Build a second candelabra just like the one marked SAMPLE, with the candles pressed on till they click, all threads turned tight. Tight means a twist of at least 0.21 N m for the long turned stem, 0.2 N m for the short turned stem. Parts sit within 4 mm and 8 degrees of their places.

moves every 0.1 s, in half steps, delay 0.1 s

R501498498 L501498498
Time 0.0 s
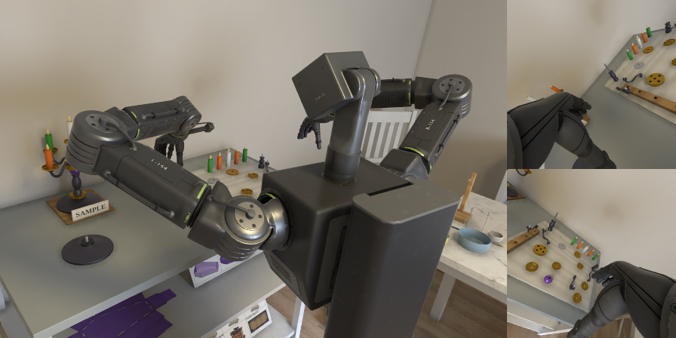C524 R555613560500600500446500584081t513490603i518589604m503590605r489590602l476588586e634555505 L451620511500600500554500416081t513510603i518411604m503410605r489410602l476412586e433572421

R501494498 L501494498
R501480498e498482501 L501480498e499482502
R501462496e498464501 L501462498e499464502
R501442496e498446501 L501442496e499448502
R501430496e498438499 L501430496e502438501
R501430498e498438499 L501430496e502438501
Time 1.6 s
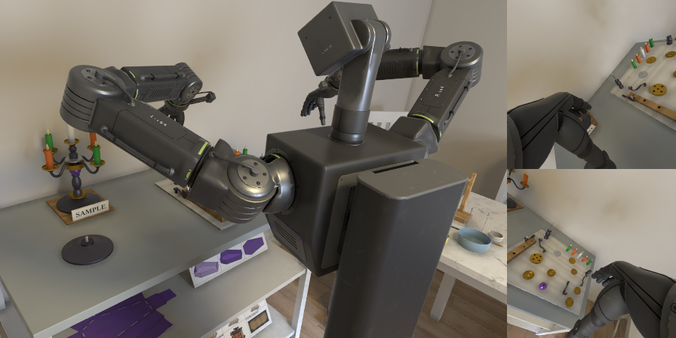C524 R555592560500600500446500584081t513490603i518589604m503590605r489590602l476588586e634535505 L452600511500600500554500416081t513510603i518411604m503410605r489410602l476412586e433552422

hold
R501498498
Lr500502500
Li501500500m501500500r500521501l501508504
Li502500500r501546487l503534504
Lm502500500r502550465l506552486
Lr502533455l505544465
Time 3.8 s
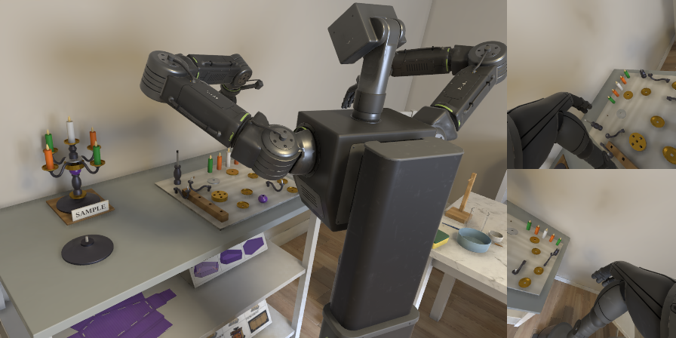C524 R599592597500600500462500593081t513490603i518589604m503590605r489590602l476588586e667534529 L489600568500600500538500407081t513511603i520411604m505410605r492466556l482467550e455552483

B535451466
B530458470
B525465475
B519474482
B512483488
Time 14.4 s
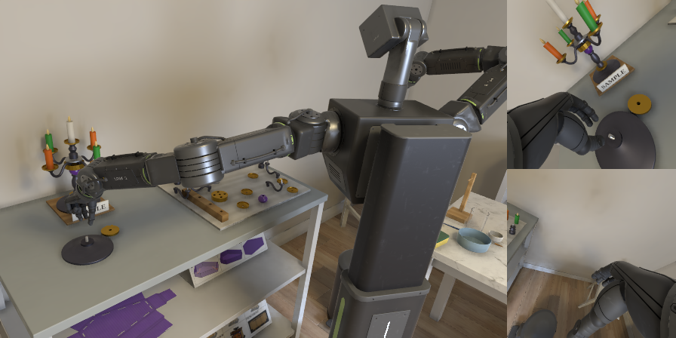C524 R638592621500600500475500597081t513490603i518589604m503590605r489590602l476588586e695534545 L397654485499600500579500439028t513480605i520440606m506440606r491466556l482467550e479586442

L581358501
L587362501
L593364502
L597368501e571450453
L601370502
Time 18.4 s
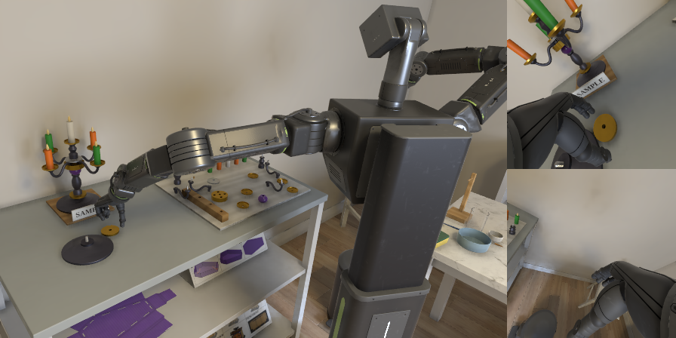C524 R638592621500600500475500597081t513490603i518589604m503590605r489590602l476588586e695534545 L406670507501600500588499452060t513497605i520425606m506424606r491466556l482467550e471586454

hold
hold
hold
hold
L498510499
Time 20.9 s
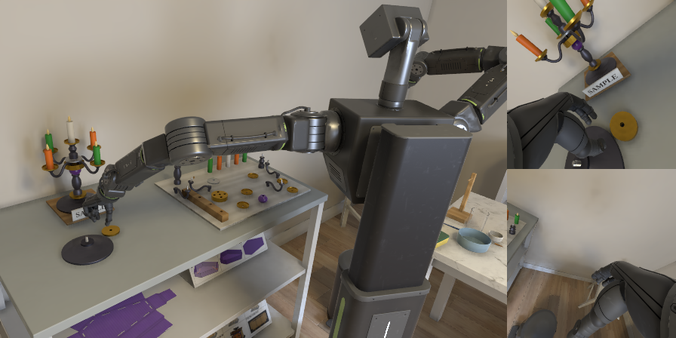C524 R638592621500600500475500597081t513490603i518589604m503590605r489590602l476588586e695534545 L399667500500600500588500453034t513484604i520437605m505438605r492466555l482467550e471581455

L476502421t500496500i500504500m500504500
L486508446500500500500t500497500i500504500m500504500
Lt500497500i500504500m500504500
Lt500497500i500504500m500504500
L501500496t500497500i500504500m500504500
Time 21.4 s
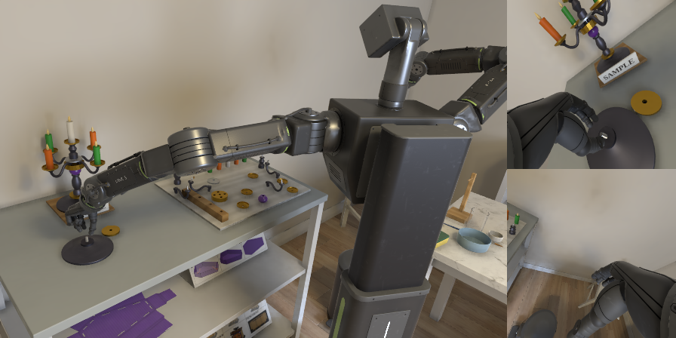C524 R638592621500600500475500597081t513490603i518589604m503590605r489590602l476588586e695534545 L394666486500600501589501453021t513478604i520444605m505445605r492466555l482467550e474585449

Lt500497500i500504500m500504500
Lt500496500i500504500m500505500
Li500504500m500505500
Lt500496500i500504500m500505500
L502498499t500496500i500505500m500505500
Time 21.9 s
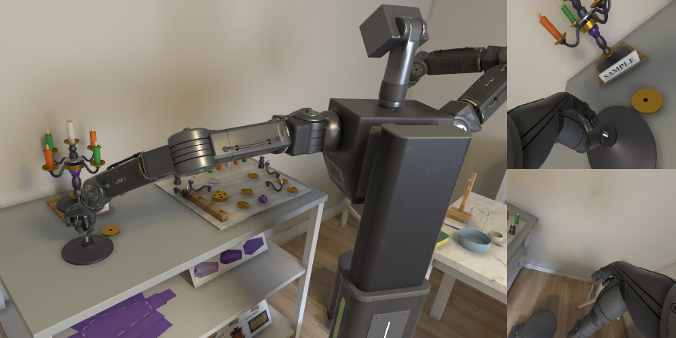C524 R638592621500600500475500597081t513490603i518589604m503590605r489590602l476588586e695534545 L394666486500600500589500454011t513474604i520450605m505451605r492466555l482467550e474585450

Lt500496500i500505500m500505500
Lt500496500i500505500
L502496501t500502500i500498500m500493500
L504486507t500508500i500488500m500486500
L509476519t500514500i501482500m500482500
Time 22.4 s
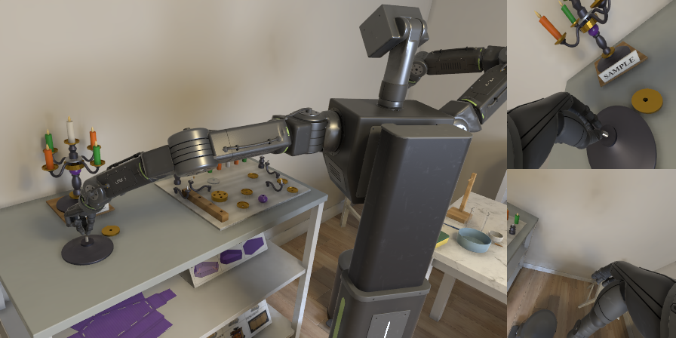C524 R638592621500600500475500597081t513490603i518589604m503590605r489590602l476588586e695534545 L394666486500600500589500454000t513469604i520456605m505456605r492466555l482467550e474585449

L518484542t500517500i500480500m500482500
L527504567t500519500i499481500m500482500
L536532590t500516500i499485500m500485500
L539554602
L538562597
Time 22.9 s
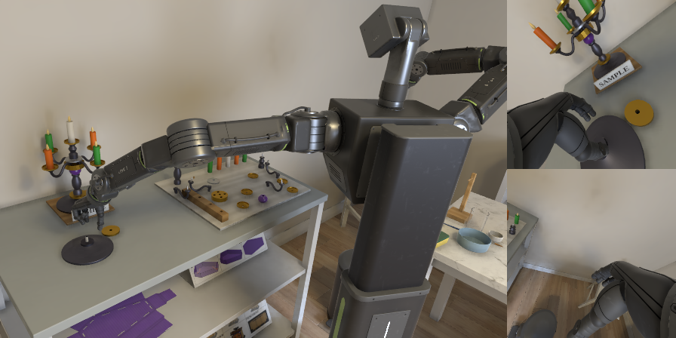C524 R638592621500600500475500597081t513490603i518589604m503590605r489590602l476588586e695534545 L397665494499600500589501454051t513492605i520429606m505429605r492466555l482467550e472580453

L534558582
L523538554
L513518528
hold
L504500501
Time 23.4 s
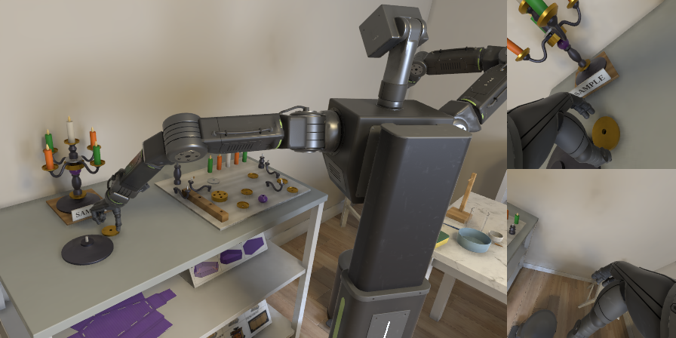C524 R638592621500600500475500597081t513490603i518589604m503590605r489590602l476588586e695534545 L403675509500600500588500453060t513497604i520425606m505425605r492466555l482467550e467582463

hold
hold
hold
L502510499
L502522499498500499500
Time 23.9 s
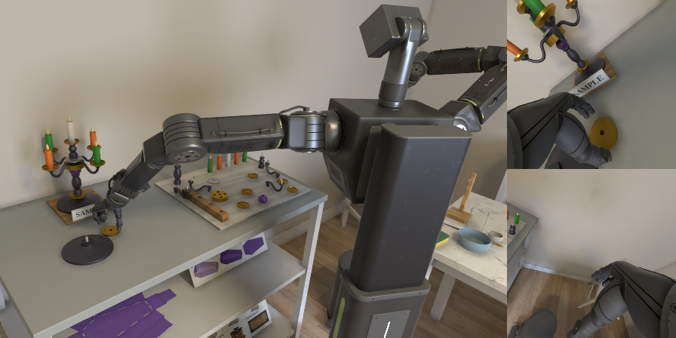C524 R638592621500600500475500597081t513490603i518589604m503590605r489590602l476588586e695534545 L403676509500600500589500453060t513497604i520425606m505425605r492466555l482467550e467583463

L502528499
L502526499
L502518499
hold
hold
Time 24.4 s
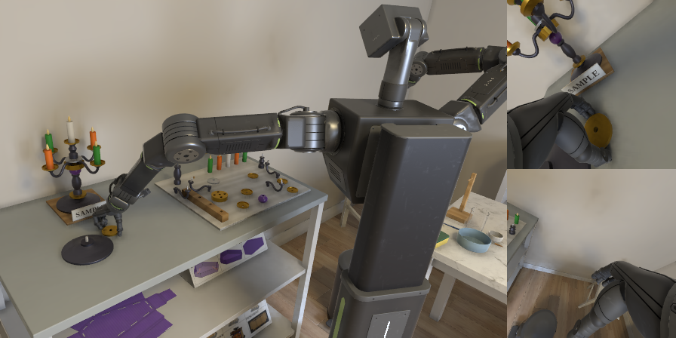C524 R638592621500600500475500597081t513490603i518589604m503590605r489590602l476588586e695534545 L403680509500600499589500453060t513497604i520425606m505425605r492466555l482467550e466584466

hold
hold
Lt500496500i500502500m500503500
L502500499t500494500i500504500m500505500
Li500504500
Lt500495500i500505500m500505500
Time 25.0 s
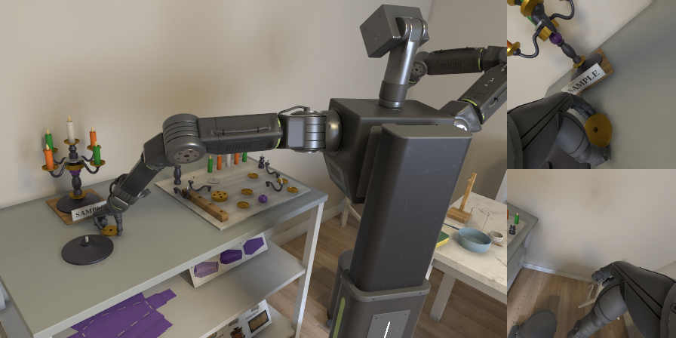C524 R638592621500600500475500597081t513490603i518589604m503590605r489590602l476588586e695534545 L403680509499600500589500453058t513496604i520425605m505425605r492466555l482467550e466584467

Lt500495500i500505500m500505500
Lt499500500i500505500m500505500
Li500505500m500500501
Li500505500m500499500
Li500505500
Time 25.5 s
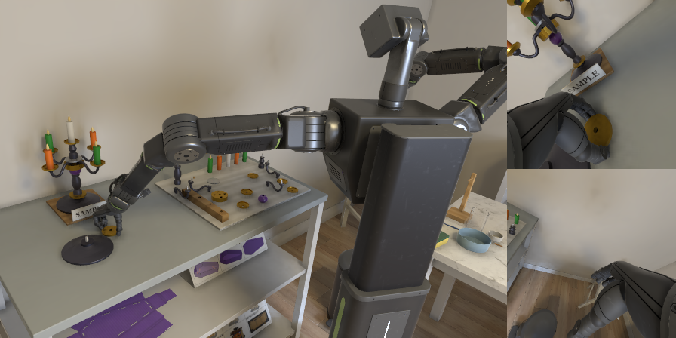C524 R638592621500600500475500597081t513490603i518589604m503590605r489590602l476588586e695534545 L403680509500600500589500453051t512493604i520430605m505430605r492466555l482467550e466584467

Lt501495500i500501500m500502500
Lt501488500i499504500m500506500r500500498l500500499
Lt501481498i499508499m500509499l501500498
Lt501481498i499510499m500509498r500500497
Li499511499m500510498l501500498
L501500498t501481497i499511499m500510498r500500498l501500498
L501496498r500500498
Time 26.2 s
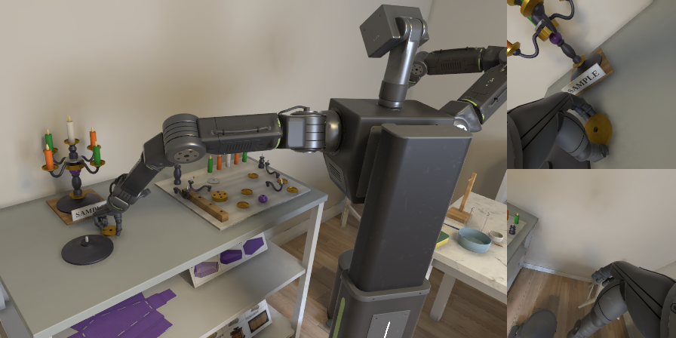C524 R638592621500600500475500597081t513490603i518589604m503590605r489590602l476588586e695534545 L403680509500600499589500453047t512491605i520431605m505431605r492466553l483467548e466584467

L501494498r500500498l500500498
L503488497
L503482497r500500498l500500498
L502476499
L502470499
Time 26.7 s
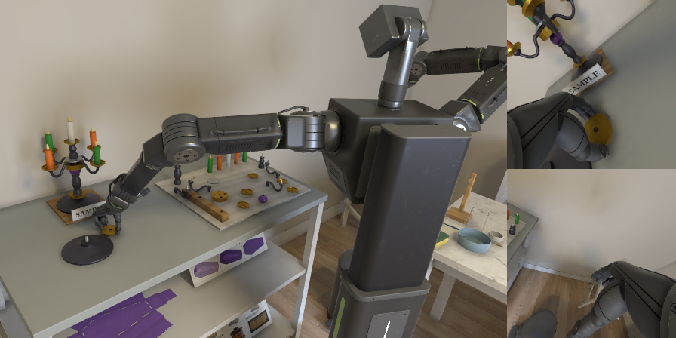C524 R638592621500600500475500597081t513490603i518589604m503590605r489590602l476588586e695534545 L403680509500600499589500454047t512491605i520431605m505431605r492466550l482467545e466584466

L499456489r500499498l500499499
L496442476
L486434453e523478446
L480436428
L471448407
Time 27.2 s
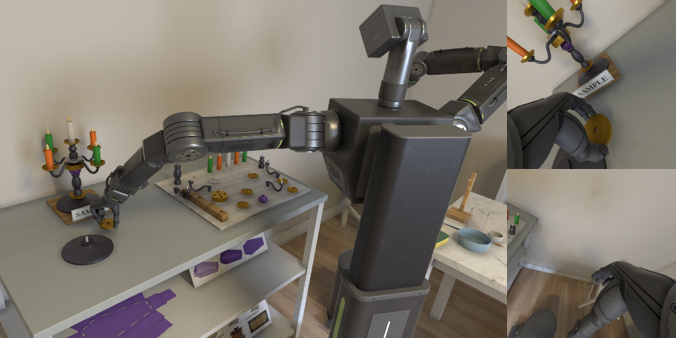C524 R638592621500600500475500597081t513490603i518589604m503590605r489590602l476588586e695534545 L402671507500600499589500454047t512491604i520431605m505431605r492466548l482466544e469580460

L468464398
L468486404
L474502420
L484508446
hold
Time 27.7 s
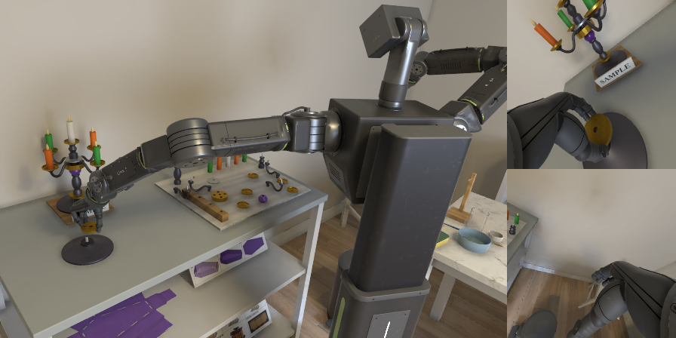C524 R638592621500600500475500597081t513490603i518589604m503590605r489590602l476588586e695534545 L396665489500600499589500454047t512491604i520431605m505431605r492466548l482466544e473581451

hold
hold
hold
hold
L502504501502500501500
L502510501
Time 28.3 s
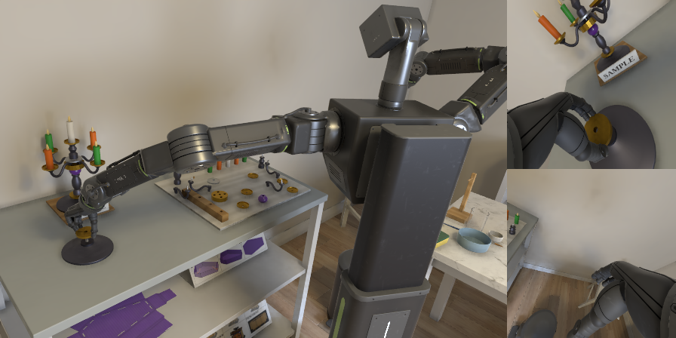C524 R638592621500600500475500597081t513490603i518589604m503590605r489590602l476588586e695534545 L395666485500600499589500454047t512491604i520431605m505431605r492466548l482466544e473583450

L502516501
L502520501
L502524499
L502526501
L502520499
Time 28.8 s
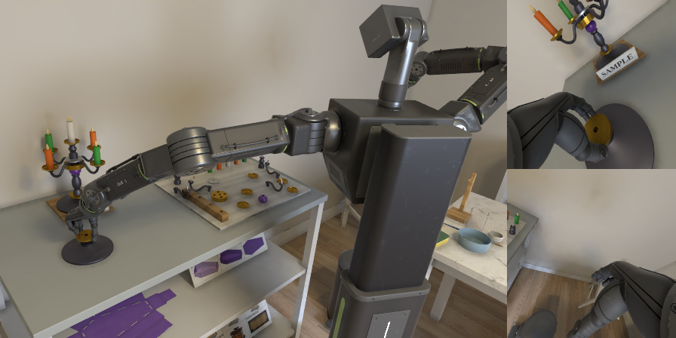C524 R638592621500600500475500597081t513490603i518589604m503590605r489590602l476588586e695534545 L394669486500600500589500454047t512491604i520431605m505431605r492466548l482466544e473586451

L502512499
hold
hold
hold
hold
Lt501491499i500505499m500505499
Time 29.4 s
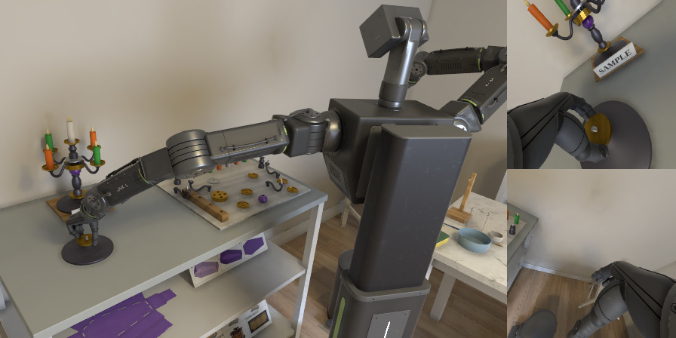C524 R638592621500600500475500597081t513490603i518589604m503590605r489590602l476588586e695534545 L395673486500600500589500454048t512491604i520431605m505431605r492466548l482466544e472588452

L502500499t500499500i500500501m500501500
Lt500501500i500499500m500499500
L502496499t500501500i500498500m500498500
L502484499t500502500i500498500m500498500
L503468503t500502500i500497500m500497500
L509452519t500503500i500496500m500496500
L520440543502502501500r500500502l500500501
L533434575r500501503l500501504
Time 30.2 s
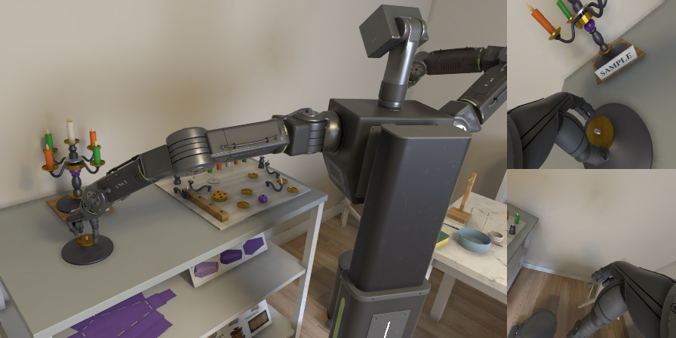C524 R638592621500600500475500597081t513490603i518589604m503590605r489590602l476588586e695534545 L395669486500600500589500454055t512495604i520427606m505427605r492466548l482466544e473585452

L544436605e494440513
L553440626500504500500r500500505e494458515
L557446635t501497500i500502500m500503500r500500505l500500503
L558450638t501495500i500508500m500505500
L558452638502502501500t500495500i500510500m500505500
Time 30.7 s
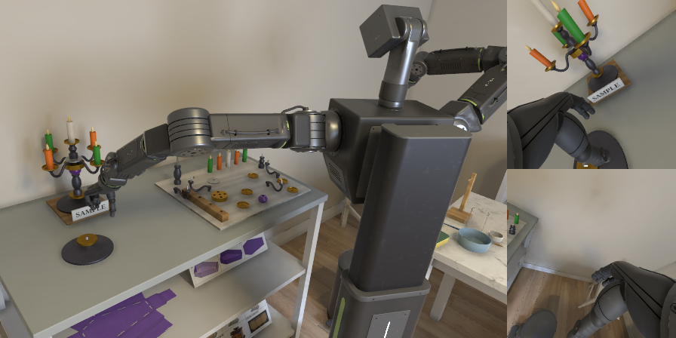C524 R638592621500600500475500597081t513490603i518589604m503590605r489590602l476588586e695534545 L403658505500600500588500452058t512496604i520426605m505426605r492466554l482467548e472575453

L558456638502504501500t500495500i500504500m500505500
L558458638t500495500i500503500m500505500
L557462640500504500500t500495500m500504500
L557462640500504500500t500498500i499502500m500501500
L557464640t500492499i499505499m500503499r500500499l501500499
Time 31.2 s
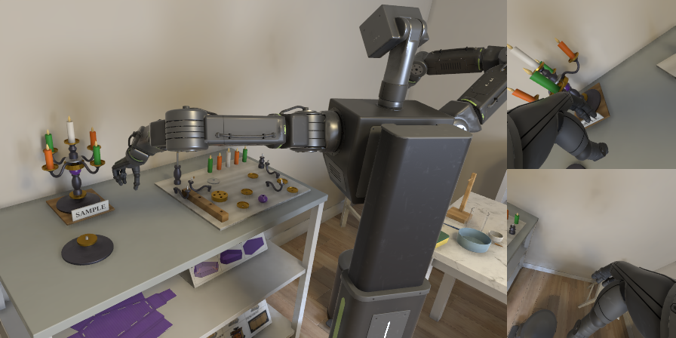C524 R638592621500600500475500597081t513490603i518589604m503590605r489590602l476588586e695534545 L413650530500600500587500450043t513489604i520434606m505433605r492466555l482467550e469577460

L559466640500504500500t500499500i500502500m500501500r499500500l501500500
L559468640t500492499i500504499m500504499r500500499
L559470640502504501500t500502500i500498500m500500501r500500501l500500501
L559472640
L559474640502504501500
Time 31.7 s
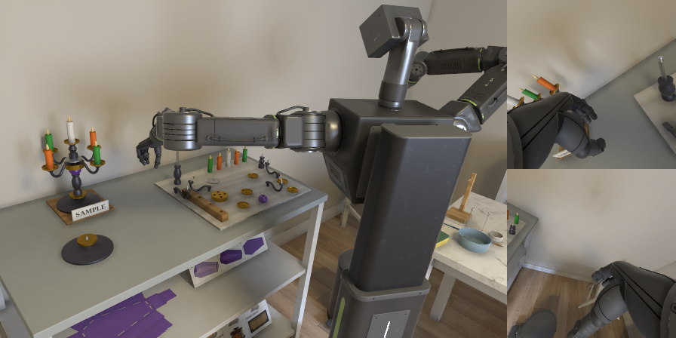C524 R638592621500600500475500597081t513490603i518589604m503590605r489590602l476588586e695534544 L425644560500600500586500448032t513482604i520438605m505437605r492467555l482467550e464582476

L561476643e498524622
L560480638
L552488622499502502500
L544496599499502502500
L528502564
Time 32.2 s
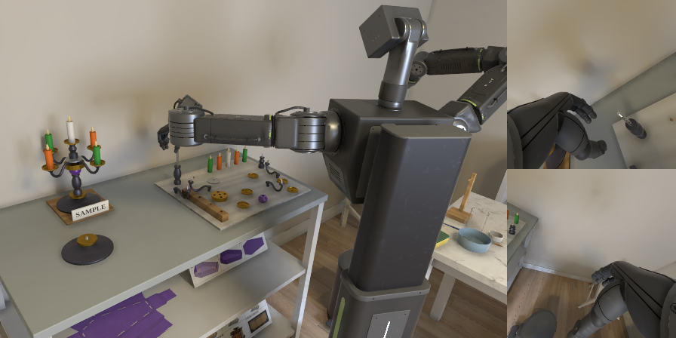C524 R638592621500600500475500597081t513490603i518589604m503590605r489590602l476588586e695535544 L436640588500600500585500447037t513485604i520436605m505436606r492466556l482467550e464587499

hold
hold
hold
hold
hold
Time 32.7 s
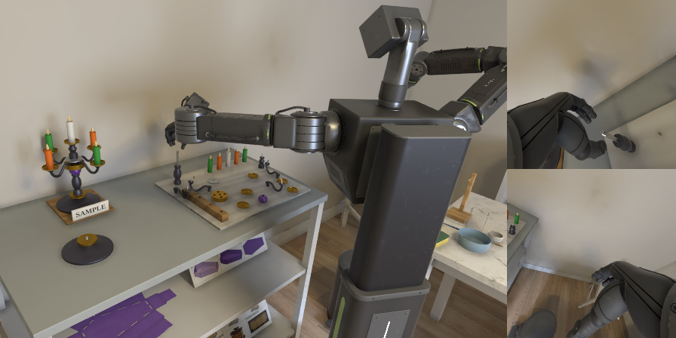C524 R638592621500600500475500597081t513490603i518589604m503590605r489590602l476588586e696535544 L439640596500600500584500446037t513485604i520436605m505436606r492466556l482467550e465589507

L502512499
L502528499
L501560496
L501588496
L501602496
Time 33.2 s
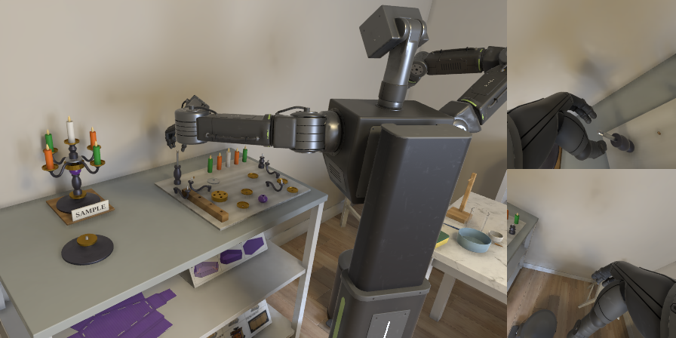C524 R638592621500600500475500597081t513490603i518589604m503590605r489590602l476588586e696535544 L439643596500600500584500446037t513485604i520436605m505436606r492466556l482467550e465590507

L502600499t500498500i500502500m500503499
L502574499t500495500i500504500m500505499
L502542499i500504500m500505500
L501518496i500504500m500504500
Lt500497500i500504500m500504500
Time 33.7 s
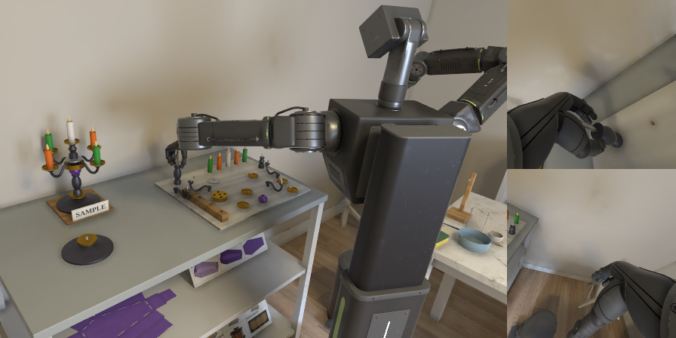C524 R638592621500600500475500597081t513490603i518589604m503590605r489590602l476588586e696535544 L439661596500600500584500446030t513482604i520439605m505440605r492466556l482467550e467596510

Lt500497500i500504500m500505500
Li500504500
Lt500497500i500504500m500504500
Lt500501500i500504500m500499500
Lt500496499i500501499m500502499r500500499
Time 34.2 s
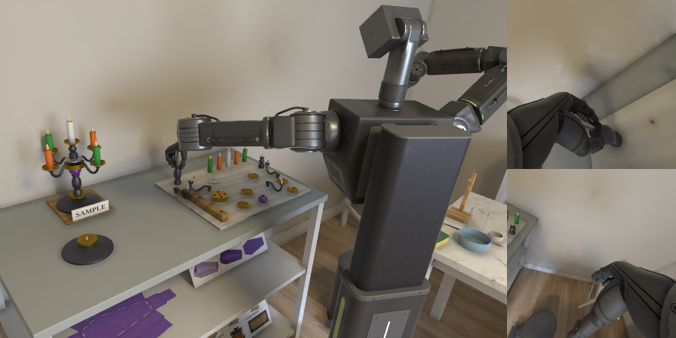C524 R638592621500600500475500597081t513490603i518589604m503590605r489590602l476588586e696535544 L439662596500600500584500446022t513479604i520444605m505445605r492466556l482467550e467596510

Lt501488497i499504499m500505498r500500498l500500498
Lt502481495i499506498m500509497r500500497
L501494498t501486497i499506499m500506498l501500498
L501478498t501486497i499507498m500507498r500500498l501499498
L499460496i499508498r500500498
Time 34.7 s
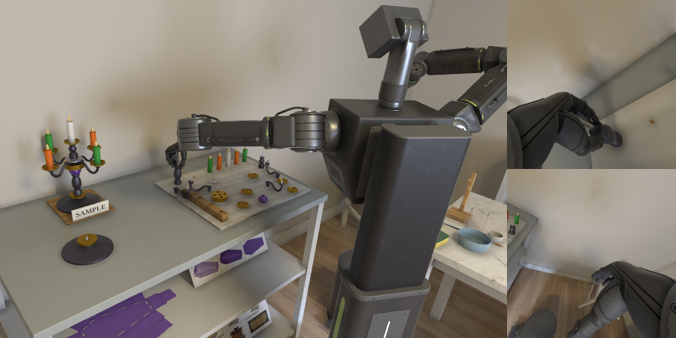C524 R638592621500600500475500597081t513490603i518589604m503590605r489590602l476588586e696535544 L439662596500600500584500446020t513477604i520445605m505446605r492467553l482467548e467596510

L493452479500494500500m500508497r500500498l500500498
L485452457500486500500r500500498l500500498
L473460422500474500500t501484495i499508498r500500498e484470444
L460464394500464500500t502482494i499509497m499509496r500500498l500500498
L453470375501458498500t502480493i499510497m499510496r500500498
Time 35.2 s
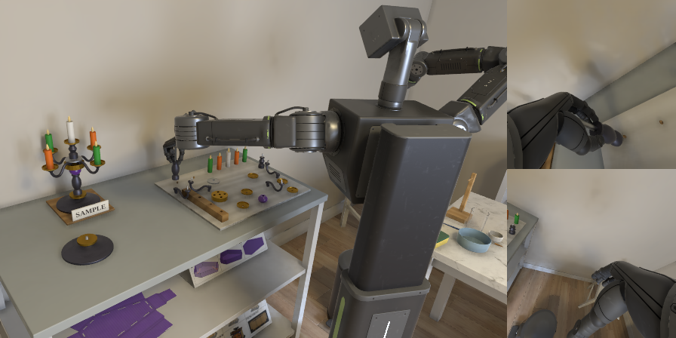C524 R638592621500600500475500597081t513490603i518589604m503590605r489590602l476588586e696535544 L438655592500600500586500450020t513478604i520445605m506446605r492467551l482467546e465593505

L449476368501454498500r500499498l500499498
L449480366500450500500t502481494
L451482369500448500500m500509496
L452484373498448499500
L452486377498448499500r499499499l500499500
